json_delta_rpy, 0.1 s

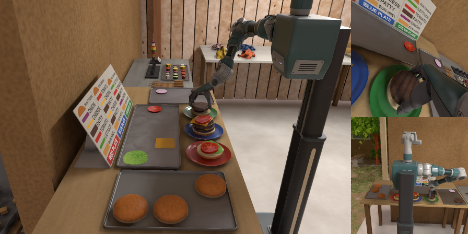R 366 -284 53, 0 0 -100, 93 -38 0, 95, tips 15 -8 124, 21 102 125, 4 102 125, -13 97 121, -27 96 106. Base. Camera 517 1080 639, -1 -90 -43, -100 0 2

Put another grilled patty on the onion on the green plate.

{"arm": {"position": {"x": -0.5, "y": -6.3, "z": 7.0}, "grip": 1.00, "thumb": {"thumb_x": -0.1, "thumb_y": -7.4, "thumb_z": -2.7}, "index": {"index_x": 0.1, "index_y": 6.0, "index_z": -1.9}, "middle": {"middle_x": 0.0, "middle_y": 3.6, "middle_z": -1.1}, "ring": {"ring_x": 0.0, "ring_y": 5.1, "ring_z": -1.1}, "little": {"little_x": -0.1, "little_y": 3.1, "little_z": -2.1}}}
